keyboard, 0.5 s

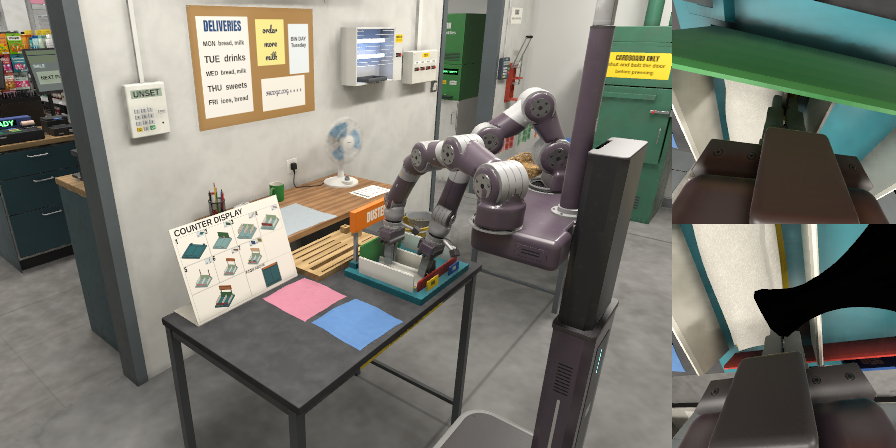R 295 783 1496, -22 97 10, 64 7 76, 7. L 189 782 1588, -5 100 -6, 65 8 76, 8. Base. Camera 832, 0 37 93, 100 1 0

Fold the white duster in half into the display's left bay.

R> d1 f1 w1 x3 L> a1 f1 x2
